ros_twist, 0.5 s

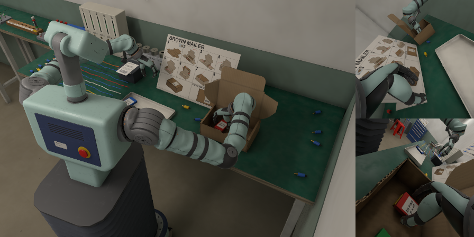R 454 -398 33, 0 0 -100, 33 94 0, 52, tips 13 7 105, 18 71 105, 3 72 105. L 592 34 126, 0 0 -100, -17 99 0, 34, tips 13 -16 105, 17 -63 105, 3 -62 105. Base. Camera -521 -611 1037, 66 29 -70, 36 -93 -5

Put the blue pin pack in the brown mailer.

right_twist: {linear: {x: -0.003, y: 0.057, z: 0.188}, angular: {x: 0.00, y: 0.00, z: 0.00}}
right_gripper: {position: 0.060}
right_thumb: {thumb_x: 0.000, thumb_y: -0.008, thumb_z: 0.000}
right_index: {index_x: 0.000, index_y: 0.007, index_z: 0.000}
right_middle: {middle_x: 0.000, middle_y: 0.008, middle_z: 0.000}
left_twist: {linear: {x: 0.000, y: 0.000, z: 0.000}, angular: {x: 0.00, y: 0.00, z: 0.00}}
left_gripper: {position: 0.035}
left_thumb: {thumb_x: 0.000, thumb_y: 0.000, thumb_z: 0.000}
left_index: {index_x: 0.000, index_y: 0.000, index_z: 0.000}
left_middle: {middle_x: 0.000, middle_y: 0.000, middle_z: 0.000}
cmd_vel: {linear: {x: 0.000, y: 0.000}, angular: {z: 0.000}}
